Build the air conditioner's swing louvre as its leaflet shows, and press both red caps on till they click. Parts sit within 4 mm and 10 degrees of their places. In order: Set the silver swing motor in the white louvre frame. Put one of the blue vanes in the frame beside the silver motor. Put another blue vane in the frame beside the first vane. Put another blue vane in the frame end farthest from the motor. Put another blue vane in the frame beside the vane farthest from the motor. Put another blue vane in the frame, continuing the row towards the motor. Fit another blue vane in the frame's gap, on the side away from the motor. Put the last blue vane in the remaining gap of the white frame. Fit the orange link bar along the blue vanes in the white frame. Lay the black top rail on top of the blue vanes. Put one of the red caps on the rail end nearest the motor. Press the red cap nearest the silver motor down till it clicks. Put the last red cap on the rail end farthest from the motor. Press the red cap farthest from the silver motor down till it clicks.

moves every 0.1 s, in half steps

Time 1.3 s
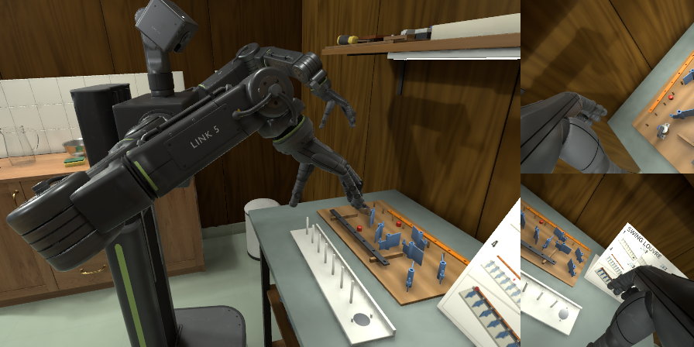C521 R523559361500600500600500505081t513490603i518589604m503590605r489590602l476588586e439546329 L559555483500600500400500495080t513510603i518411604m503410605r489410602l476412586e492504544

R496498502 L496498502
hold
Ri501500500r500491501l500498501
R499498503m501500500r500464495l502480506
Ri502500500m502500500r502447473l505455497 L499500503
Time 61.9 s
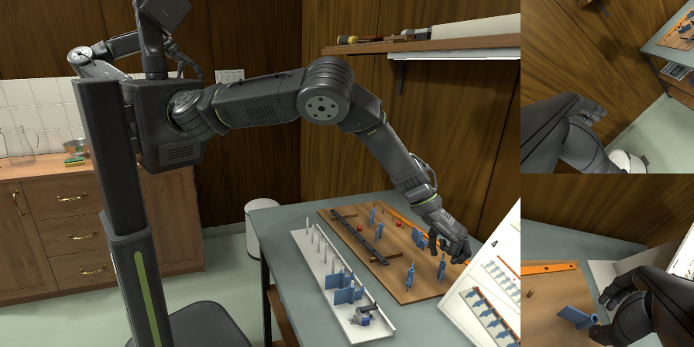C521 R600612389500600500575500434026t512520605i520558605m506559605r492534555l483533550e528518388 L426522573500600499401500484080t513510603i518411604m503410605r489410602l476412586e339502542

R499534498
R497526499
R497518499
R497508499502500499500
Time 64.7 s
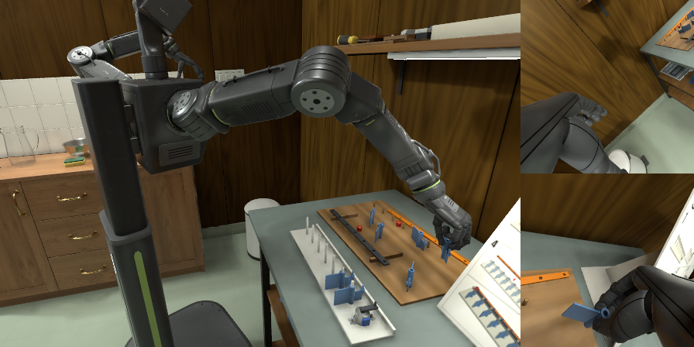C521 R600603389500600501575500434006t513529604i520547606m506548605r492534553l482533548e525514385 L426522573500600499401500484080t513510603i518411604m503410605r489410602l476412586e339501542

hold
R498498501
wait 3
R485488510500494500500
R469478519500488500500
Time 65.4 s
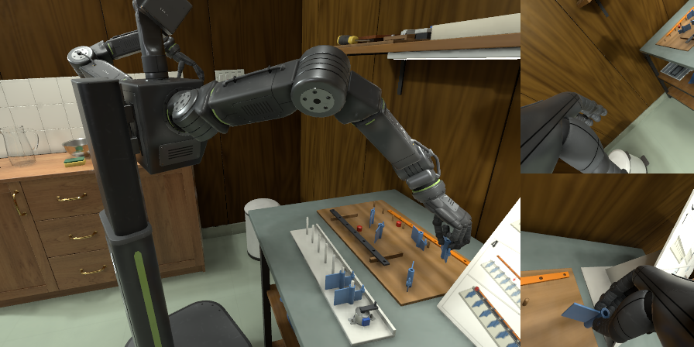C521 R600603389500600501576500435006t513529604i520547606m506548605r492534553l482533548e525513384 L426522573500600499401500484080t513510603i518411604m503410605r489410602l476412586e339501542

R449474533500472500500
R435478545500456500500e458468458
R423488552502440499500e454466460
R417496558502432499500e455464466
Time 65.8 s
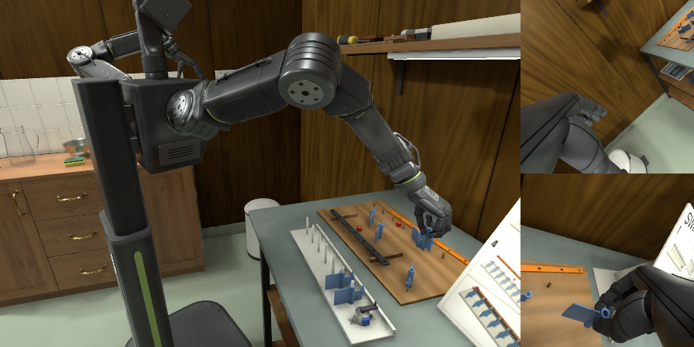C521 R591599396501600500588500453006t513529604i520547606m506548605r492534553l482533548e518508378 L426522573500600499401500484080t513510603i518411604m503410605r489410602l476412586e339501542

R415500559502426499500e457466472
R413500560503426501500
R413500560503424501500
R413500560503424501500
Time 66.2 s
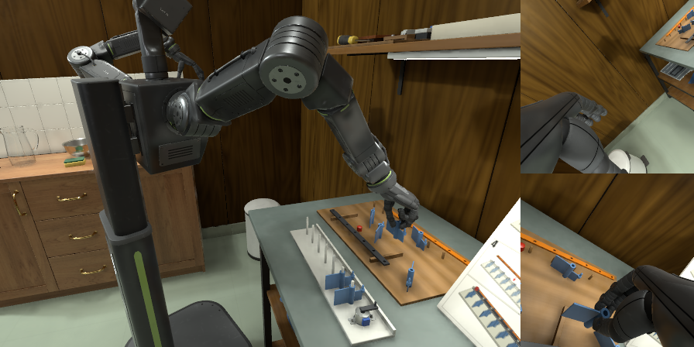C521 R577599406501600502600499493006t513529604i520547606m506548605r492534553l482533548e511503373 L426522573500600499401500484080t513510603i518411604m503410605r489410602l476412586e339501542

R413500560503424501500
R415500559501424502500
R415500559501424502500
R415500559503424501500
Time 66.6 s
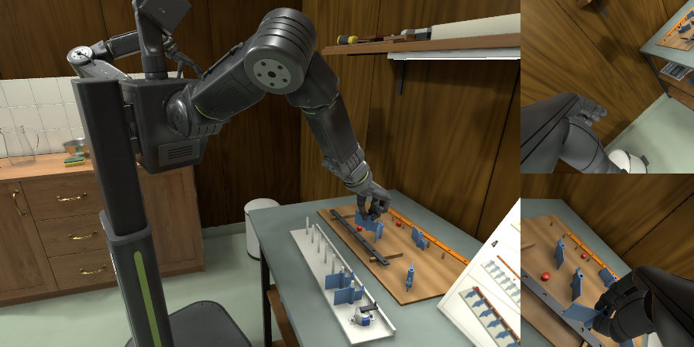C521 R563599416500600502593499536006t513529604i520547606m506548605r492534553l482533548e506501370 L426522573500600499401500484080t513510603i518411604m503410605r489410602l476412586e339501542

R415500559503424501500
R415500559504424503500
R417500558502424504500
R417500558502424504500
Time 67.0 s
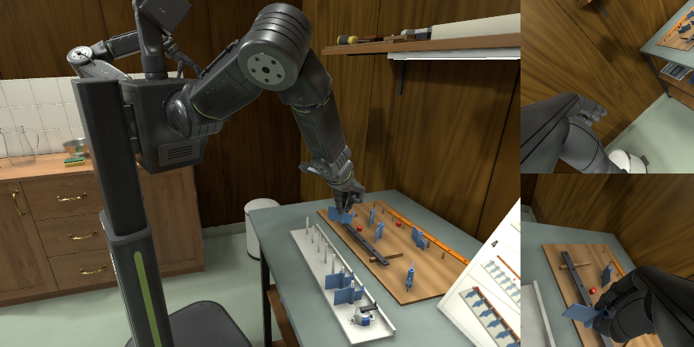C521 R549599426499600503569499572006t513529604i520547606m506548605r492534553l482533548e505499370 L426522573500600500401500484080t513510603i518411604m503410605r489410602l476412586e339501542

R419498557501424502500
R419500557503426501500
R427500551503434501500
R435502545502442504500
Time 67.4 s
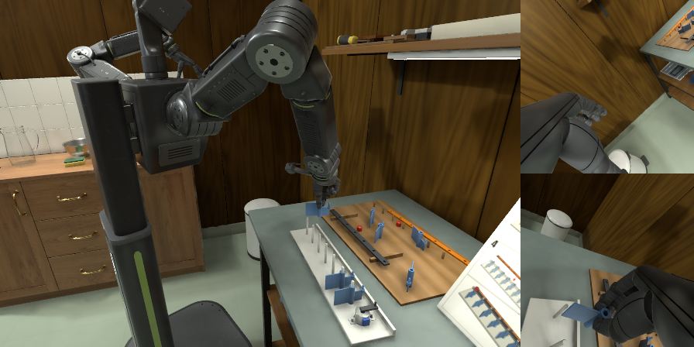C521 R538599435497600503538499592006t513529604i520547606m506548605r492534553l482533548e508497374 L426522573500600500401500484080t513510603i518411604m503410605r489410602l476412586e339501542

R453508531501456502500
R468516522501472502500
R483516510503484501500
hold
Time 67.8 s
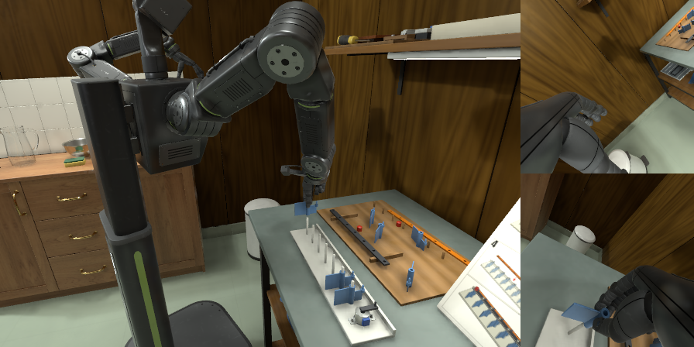C521 R530601441496600502515498599006t513529604i520547606m506548605r492534553l482533548e512498377 L426522573500600499401500484080t513510603i518411604m503410605r489410602l476412586e339502542

hold
R497500499500500500500
hold
hold
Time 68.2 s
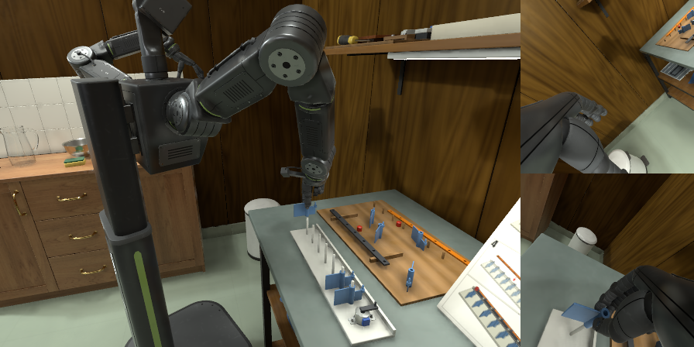C521 R530602441496600503513498599006t513529604i520547606m506548605r492534553l482533548e512499377 L426522573500600499401500484080t513510603i518411604m503410605r489410602l476412586e339502542

R503502501501500502500
R503504501499498503500
R503506501
R502506499
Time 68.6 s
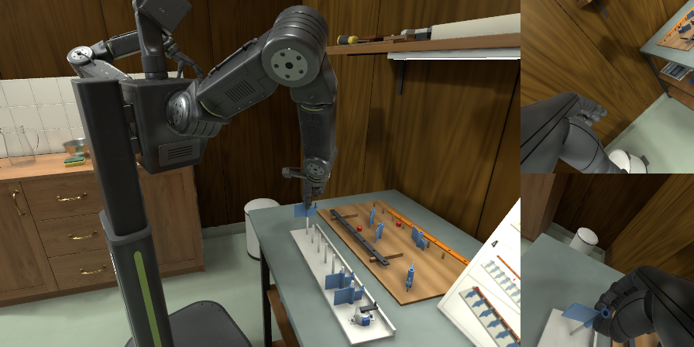C521 R530602441494600502513499599006t513529604i520547606m506548605r492534553l482533548e513499378 L426522573500600499401500484080t513510603i518411604m503410605r489410602l476412586e339502542

R500506500
R499508498
R497510499
R497510499
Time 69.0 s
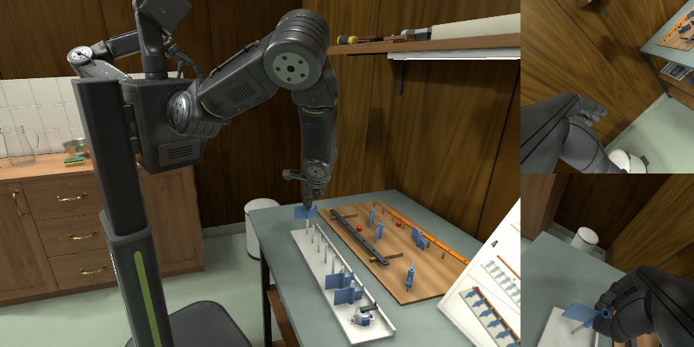C521 R530604441494600502513499599006t513529604i520547606m506548605r492534553l482533548e514501378 L426522573500600499401500484080t513510603i518411604m503410605r489410602l476412586e339502542

R498508501
hold
R499502498
hold
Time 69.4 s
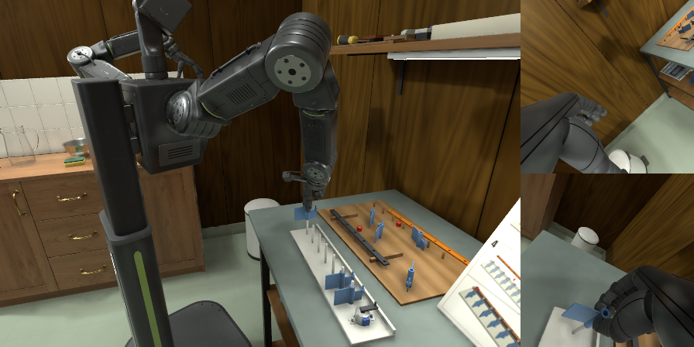C521 R530605441494600502513499599006t513529604i520547606m506548605r492534553l482533548e515502378 L426522573500600499401500484080t513510603i518411604m503410605r489410602l476412586e339502542

hold
hold
R499506498
R499514498
R499524498503500501500
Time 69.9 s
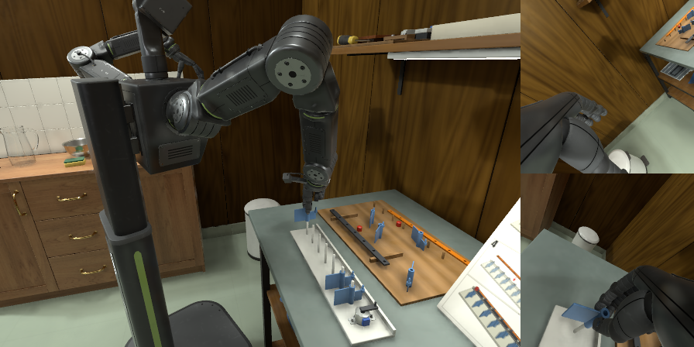C521 R530606441494600502513499599006t513529604i520547606m506548605r492534553l482533548e515503377 L426522573500600499401500484080t513510603i518411604m503410605r489410602l476412586e339502542

R500532500
R500538500
R500542500
R499540498
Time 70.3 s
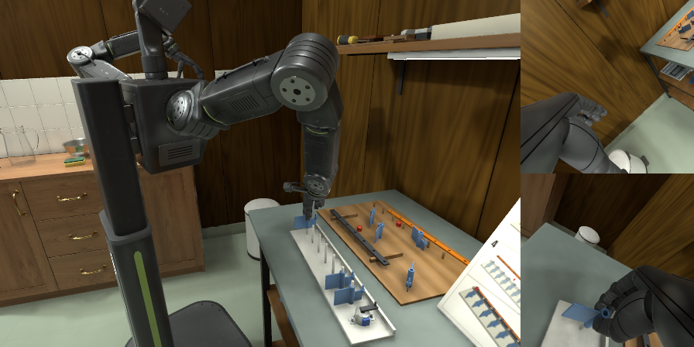C521 R530613441494600503513498599006t513529604i520547606m506548605r492534553l482533548e517509376 L426522573500600499401500484080t513510603i518411604m503410605r489410602l476412586e339502542

R499536498
R499528498
R499520498
hold
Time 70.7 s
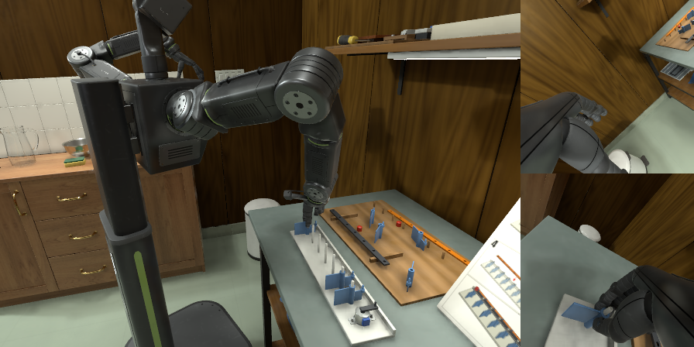C521 R530617441494600503513498599006t513529604i520547606m506548605r492534553l482533548e518514375 L426522573500600499401500484080t513510603i518411604m503410605r489410602l476412586e339502542

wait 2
R500500500t500502500i500498499m500499500r500500499
Rt500501500i500499500m500499500
Rt500499500i500501500m500501500r500500501
Ri500502500m500502500r500500501
Rt500498500i500502500m500503500
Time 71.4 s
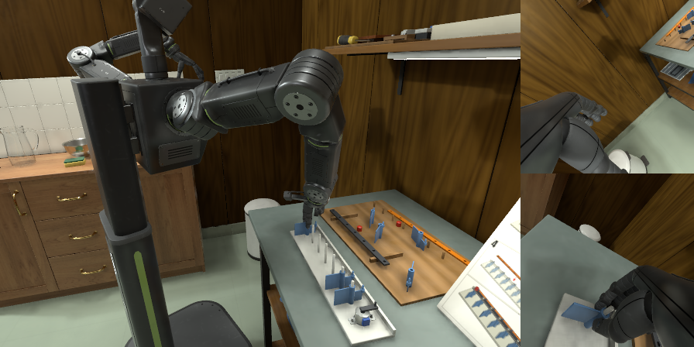C521 R530618441494600503513498599008t513528605i520547606m506548606r492534553l482533548e519515375 L426522573500600499401500484080t513510603i518411604m503410605r489410602l476412586e339502542

Rt500497500i500503500m500503500
Rt500494500i499507500m500506500
Rt500492500i499510500m500508500r500500501l500500501
Rt500495500
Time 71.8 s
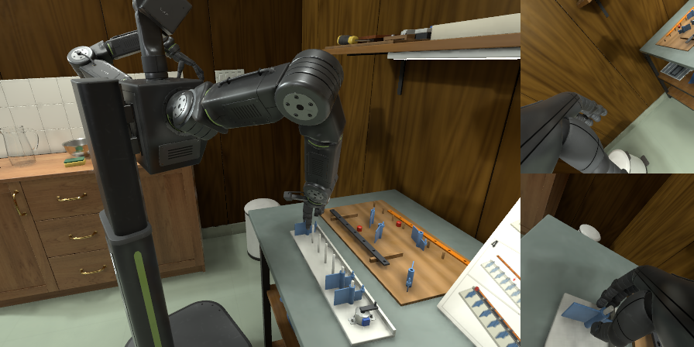C521 R531618441494600503513498599020t512522605i520555606m506555605r492534554l482533548e519515375 L426522573500600499401500484080t513510603i518411604m503410605r489410602l476412586e339502542

Rr500500501l500500502
Ri500501499r500500501
hold
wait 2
R497480499
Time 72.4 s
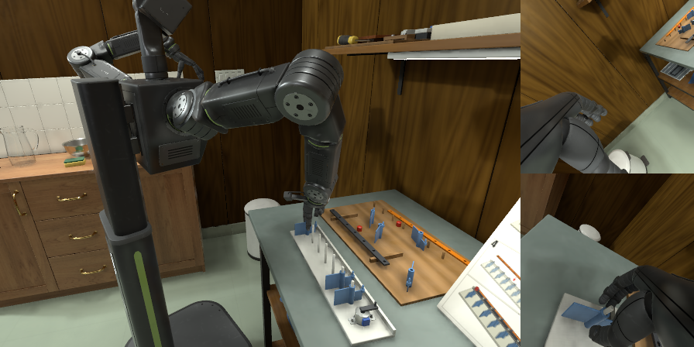C521 R530618441494600503513498599027t512520605i519559605m506558606r492534555l482533550e519515375 L426522573500600499401500484080t513510603i518411604m503410605r489410602l476412586e339502542

R499458498500502500500
R508436489500512500500
R517430476500526500500
R531446458499546498500
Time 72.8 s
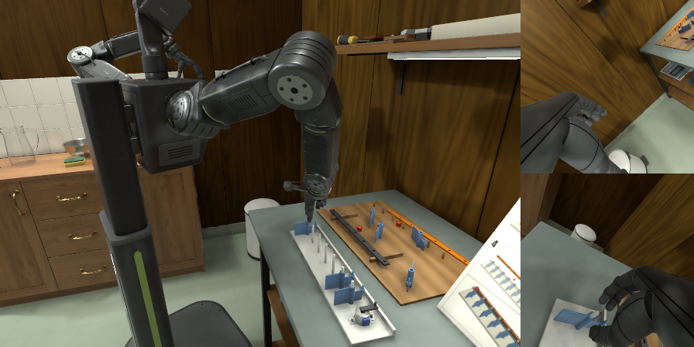C521 R532610439494600504518498598027t512520605i520559605m506558606r492534555l482533550e515507375 L426522573500600499401500484080t513510603i518411604m503410605r489410602l476412586e339501542

R545470445499560498500
R551490435499570498500
R556498433497574499500
R556500433497576499500
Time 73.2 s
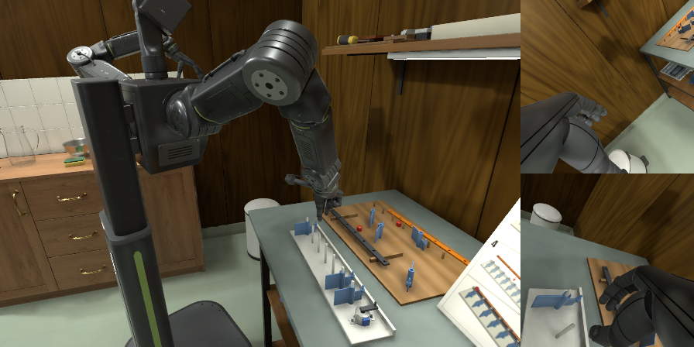C521 R540606430497600505553497585027t512520605i520559605m506558606r492534555l482533550e506506367 L426522573500600499401500484080t513510603i518411604m503410605r489410602l476412586e339502542

R556500433497578499500e469512473
R556500433497578499500e477512480
R556500433497578499500
R556502433496576500500
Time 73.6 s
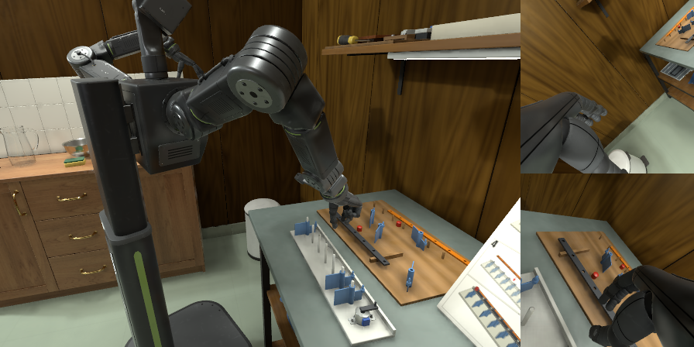C521 R550606419499600505584498554027t512520605i520559605m506558606r492534555l482533550e501507363 L426522573500600499401500484080t513510603i518411604m503410605r489410602l476412586e339501542

R556502433496576500500
R556500433496576500500
R556500433496578500500
R558500432496578500500
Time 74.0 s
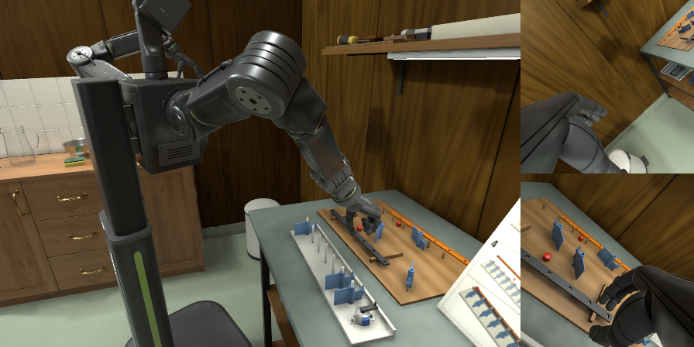C521 R558606409500600504598499519027t512520605i520559605m506558606r492534555l482533550e501509362 L426522573500600499401500484080t513510603i518411604m503410605r489410602l476412586e339501542

R556500433496578500500
R556500433497576499500
R556500433496576500500
R557500435496576502500
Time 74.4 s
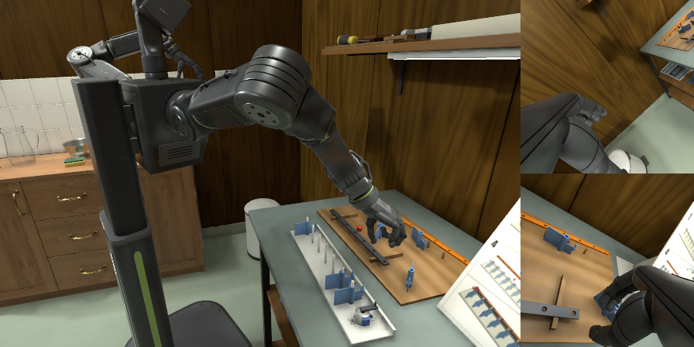C521 R569606396501600502595500469027t512520605i520559605m506558606r492534555l482533550e503514362 L426522573500600499401500484080t513510603i518411604m503410605r489410602l476412586e339502542

R554500436496574502500
R548502443498566501500
R541508451498556501500
R526520467498538501500
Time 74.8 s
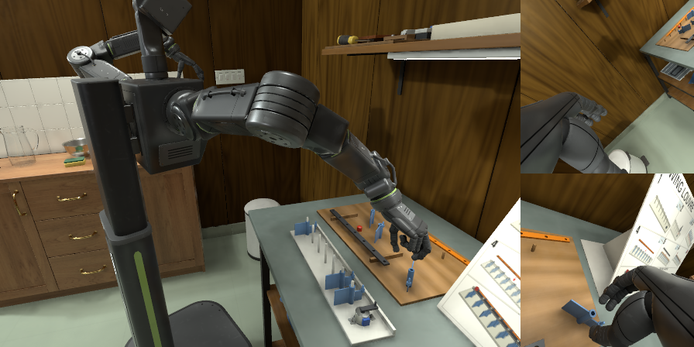C521 R577606387500600501579500438027t512520605i520559605m506558606r492534555l482533550e507523363 L426522573500600499401500484080t513510603i518411604m503410605r489410602l476412586e339502542

R514530482498522501500
R505526493
hold
R499504498
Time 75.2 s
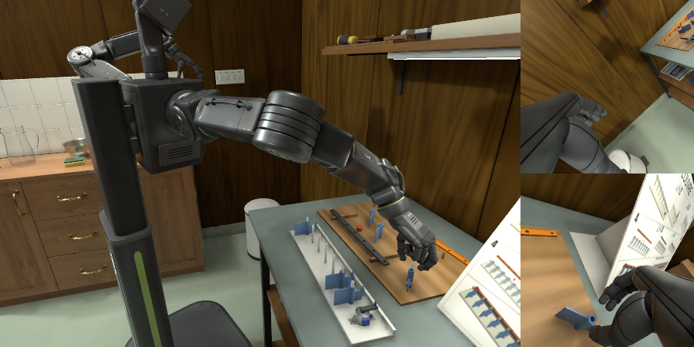C521 R580610384499600501570501428027t512520605i520559605m506558606r492534555l482533550e509529363 L426522573500600500401500484080t513510603i518411604m503410605r489410602l476412586e339501542

hold
hold
R498512501499498498500
R498524501
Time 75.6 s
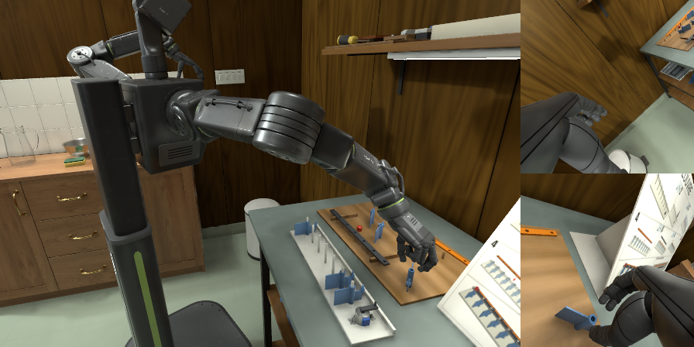C521 R580612384500600500570500429027t512520605i520559605m506558606r492534555l482533550e509529363 L426522573500600500401500484080t513510603i518411604m503410605r489410602l476412586e339501542

R498534501500496500500
R500534500
R499528498
R499520498
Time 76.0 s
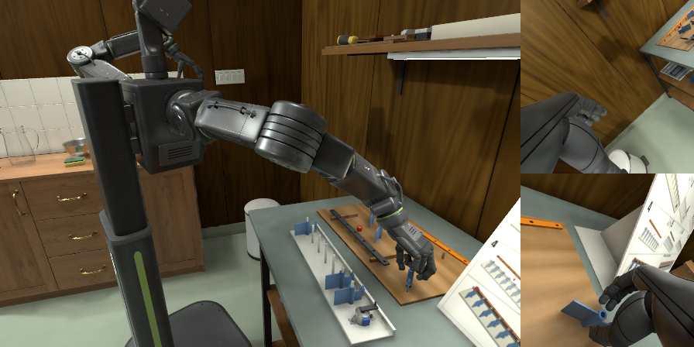C521 R580617384500600500571500430027t512520605i520559605m506558606r492534555l482533550e510532364 L426522573500600500401500484080t513510603i518411604m503410605r489410602l476412586e339501542

hold
R498504501499500498500
hold
hold
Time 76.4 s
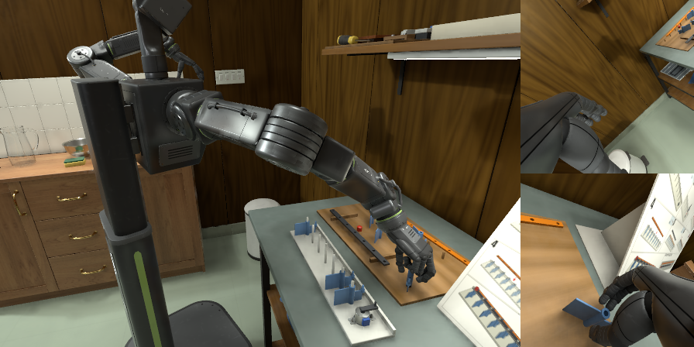C521 R580618384500600500571500430027t512520605i520559605m506558606r492534555l482533550e510534364 L426522573500600500401500484080t513510603i518411604m503410605r489410602l476412586e339501542

hold
Rt500504500i500498500m500496500
Rt500506500i500496500m500494500
Rt500506500m500494500
Rt500505500i500496500m500494500
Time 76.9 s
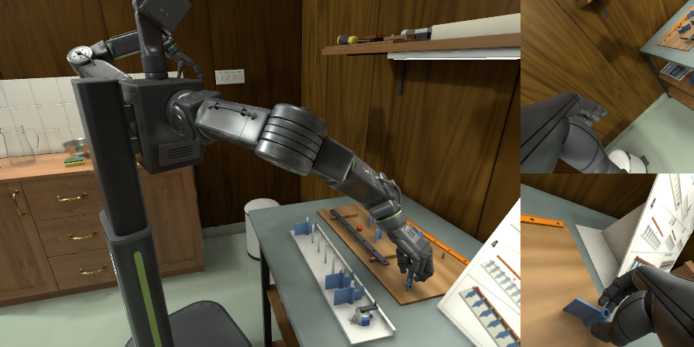C521 R580618384500600500571500430017t512525605i520555605m506553606r492534555l482533550e510534364 L426522573500600500401500484080t513510603i518411604m503410605r489410602l476412586e339501542

Rt500505500i500496500m500494500
Rt500505500i500496500m500494500
Rt500505500i500496500m500494499
Ri500496500m500498499
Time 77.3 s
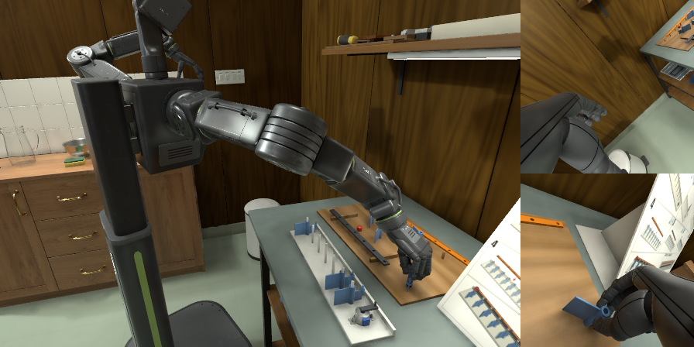C521 R580618384500600500571500430007t513529605i520551605m506547606r492534555l482533550e510534364 L426522573500600500401500484080t513510603i518411604m503410605r489410602l476412586e339501542

Rt500500499i500495500
Rt500504499i500499500m499498499
R498496501t500506498m499497499r500500499l500500499
R498490501r500500498l500500498
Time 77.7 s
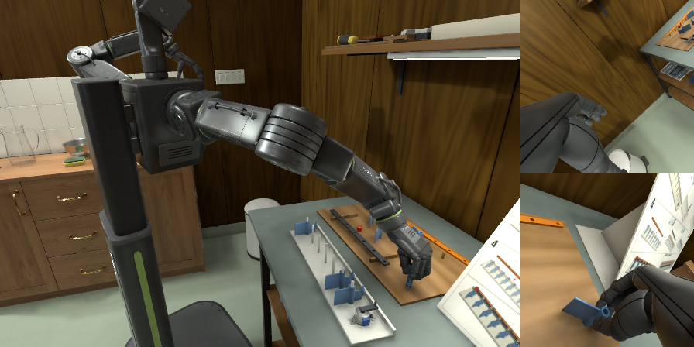C521 R580618384500600500571500430006t513530605i520550606m505546605r492534555l482533550e510534364 L426522573500600500401500484080t513510603i518411604m503410605r489410602l476412586e339501542

R498480501i500499499
R497466499t500504499i500497499
R499452498
R499442498
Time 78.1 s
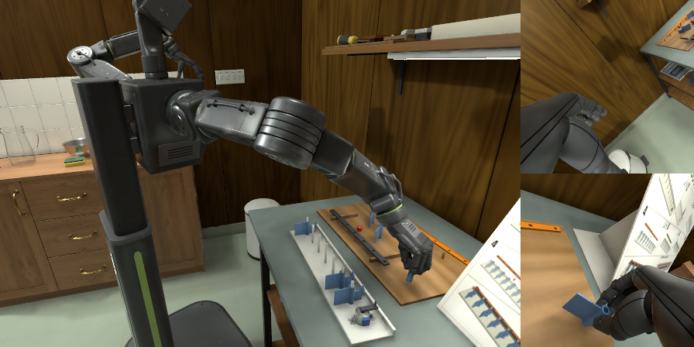C521 R580614384500600500571499430005t513530605i520550606m505546605r492534553l482533548e509530364 L426522573500600500401500484080t513510603i518411604m503410605r489410602l476412586e339501542

R498438501
R498446501
R498458501
R497474499
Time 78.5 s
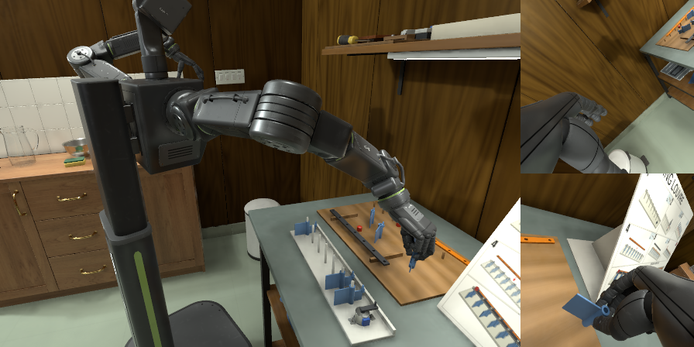C521 R580605384501600500571499430005t513530605i520550606m505546605r492534553l482533548e507524363 L426522573500600500401500484080t513510603i518411604m503410605r489410602l476412586e339501542

hold
hold
R500498500
hold
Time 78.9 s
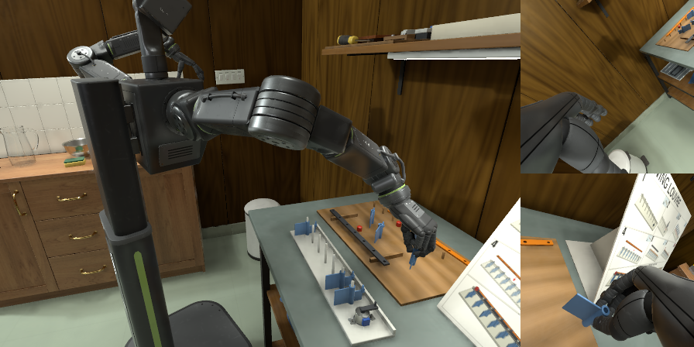C521 R580603384500600500571500430005t513530605i520550606m505546605r492534553l482533548e507523363 L426522573500600500401500484080t513510603i518411604m503410605r489410602l476412586e339501542

hold
R487490511500494500500
R475480523500486500500
R464478535499468498500
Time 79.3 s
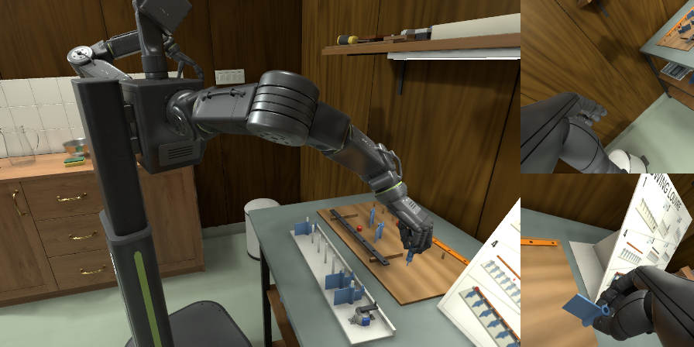C521 R578601386500600500574499433005t513530605i520550606m505546605r492534553l482533548e506521363 L426522573500600500401500484080t513510603i518411604m503410605r489410602l476412586e339501542

R454482542499450498500
R447490547499434498500
R444494549499424498500
R442496550501418497500
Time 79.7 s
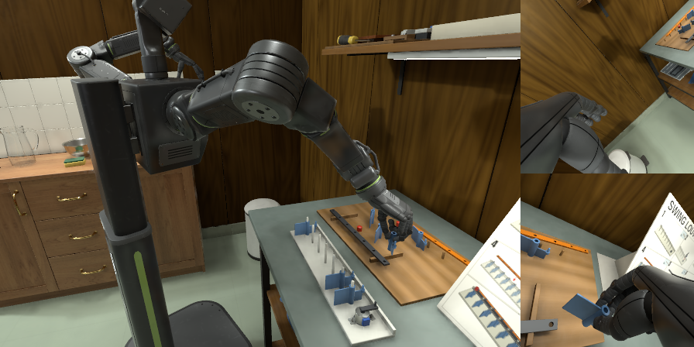C521 R570600394503600499594497465005t513530605i520550606m505546605r492534553l482533548e502512362 L426522573500600500401500484080t513510603i518411604m503410605r489410602l476412586e339501542

R442498550501416497500
R443500552502416499500
R443500552502416499500
R445500551502416499500
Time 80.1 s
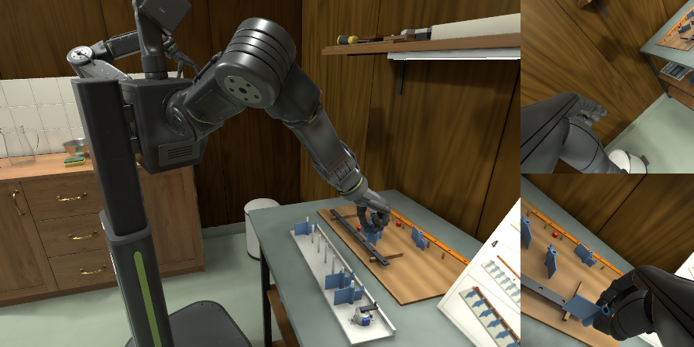C521 R561599403504600501599496513005t513530605i520550606m505546605r492534553l482533548e497505362 L426522573500600500401500484080t513510603i518411604m503410605r489410602l476412586e339501542

R445500551501414497500
R445500551503414496500
R445498551504414498500
R445500551504416498500
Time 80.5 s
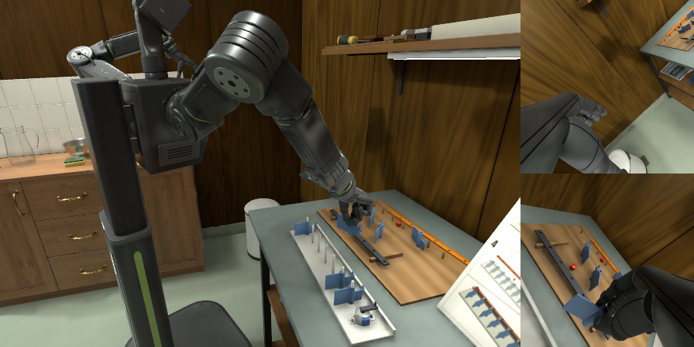C521 R551599411505600504581494558005t513530605i520550606m505546605r492534553l482533548e494503361 L426522573500600500401500484080t513510603i518411604m503410605r489410602l476412586e339501542

R446500550504416498500
R446500550504416498500
R446500550504416500500
R446500550504416500500
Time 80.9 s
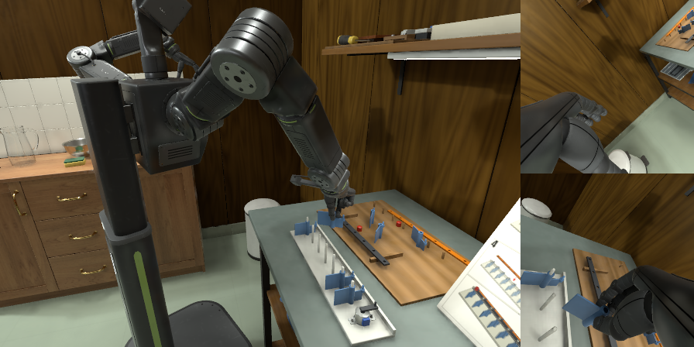C521 R543599420503600507545492589005t513530605i520550606m505546605r492534553l482533548e496502363 L426522573500600500401500484080t513510603i518411604m503410605r489410602l476412586e339501542

R449500547504418500500
R454500542504426500500e532512516
R460502537503436501500e528514513
R471508527503452501500
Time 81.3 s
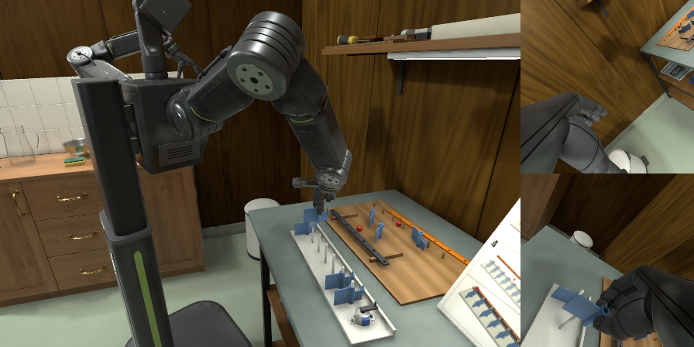C521 R535600427500600509505491599005t513530605i520550606m505546605r492534553l482533548e501503365 L426522573500600500401500484080t513510603i518411604m503410605r489410602l476412586e339502542

R480516518503468501500
R489514510
R495510504
R498504501500498500500
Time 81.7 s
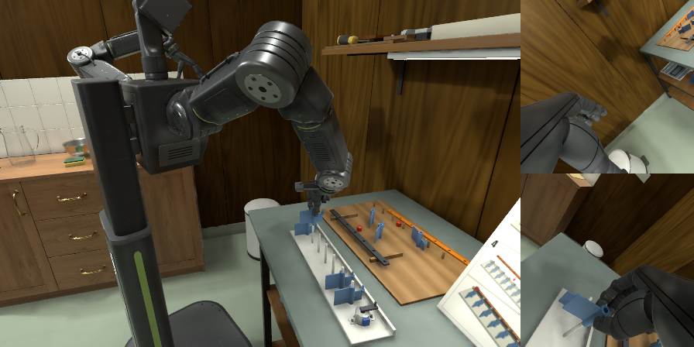C521 R533602429498599510495490599005t513530605i520550606m505546605r492534553l482533548e504506366 L426522573500600500401500484080t513510603i518411604m503410605r489410602l476412586e339502542

hold
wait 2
R497500499
R496502497498498501500
R496504497
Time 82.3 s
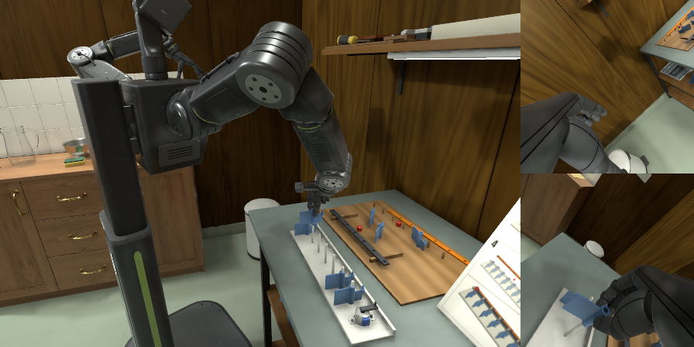C521 R533602429498600510495490599005t513530605i520550606m505546605r492534553l482533548e504506366 L426522573500600500401500484080t513510603i518411604m503410605r489410602l476412586e339502542

hold
R499506498500500500500
R499508498
R499510498
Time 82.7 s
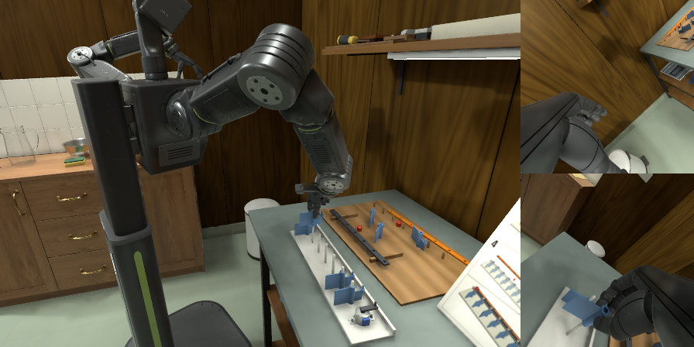C521 R533603429498600510494490599005t513530605i520550606m505546605r492534553l482533548e505507366 L426522573500600499401500484080t513510603i518411604m503410605r489410602l476412586e339502542

R498510501
R498508501
hold
hold
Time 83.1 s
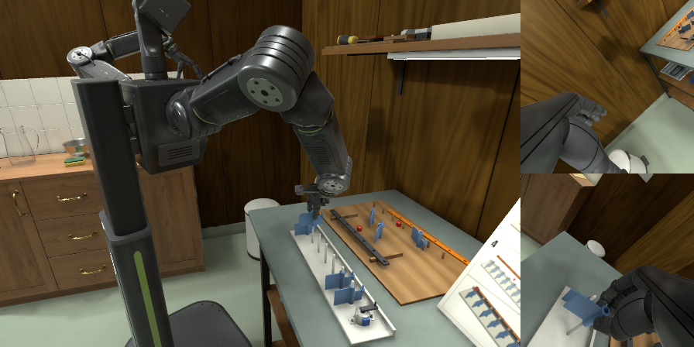C521 R533604429498600509494490599005t512530605i520550605m505545605r492534553l482533548e505507366 L426522573500600499401500484080t513510603i518411604m503410605r489410602l476412586e339502542

R499496498
R499482498
R499480498
hold
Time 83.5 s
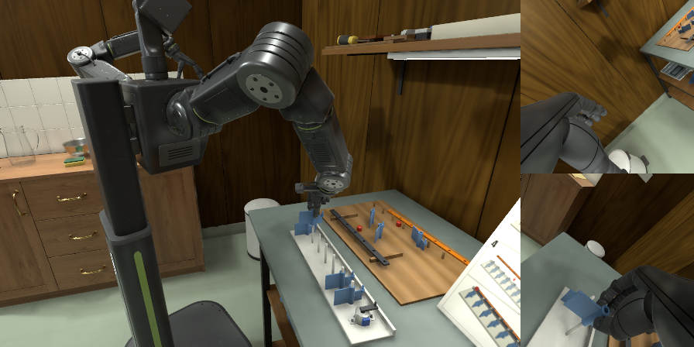C521 R533603429498600509494490599005t512530605i520550605m505545605r492534553l482533548e504506366 L426522573500600500401500484080t513510603i518411604m503410605r489410602l476412586e339502542

hold
hold
hold
R498500501501496497500
R498500501500492496500
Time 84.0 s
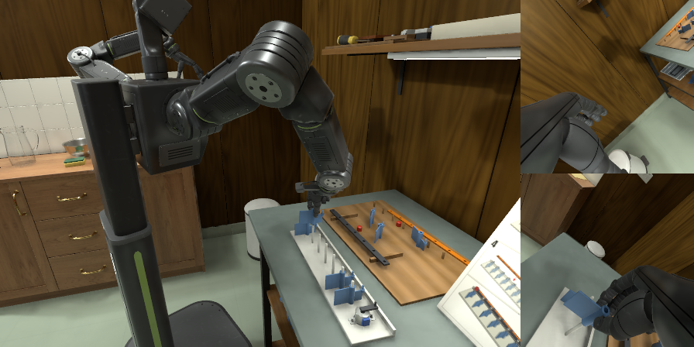C521 R533602429499600510493490599005t512530605i520550606m505545605r492534553l482533548e504506366 L426522573500600500401500484080t513510603i518411604m503410605r489410602l476412586e339502542

R496500502501488493500
R498502501501488493500
hold
R500504500
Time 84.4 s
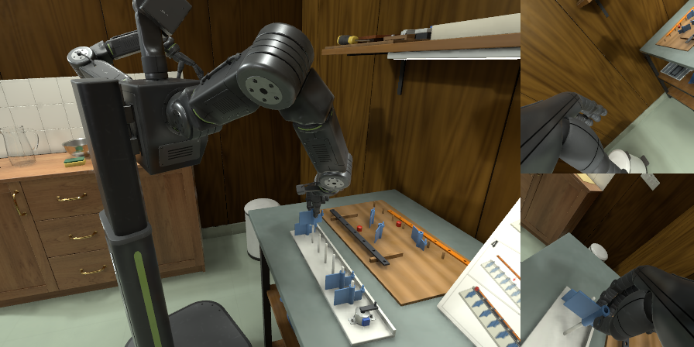C521 R533603429502599510487490599005t512530605i520550606m505545605r492534553l482533548e504506366 L426522573500600499401500484080t513510603i518411604m503410605r489410602l476412586e339502542

R500506500
R498508501499500498500
R497510499
R497510499
